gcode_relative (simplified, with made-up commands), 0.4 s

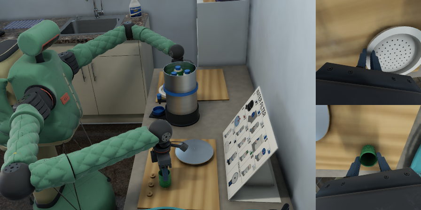R 699 -493 66, 0 0 -100, 24 -97 0, 47. L 727 319 30, 0 0 -100, -42 -91 0, 12. Base. Camera 832 -1430 984, -12 84 -53, 99 9 -8

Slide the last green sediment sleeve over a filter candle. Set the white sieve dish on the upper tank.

T1 G91 G1 X10.2 Y50.6 Z59.2 A0.3 B-0.1 C-3.2 S41.2
T2 G91 G1 X-0.1 Y-0.4 Z0.2 A0.0 B0.0 C0.0 S6.8
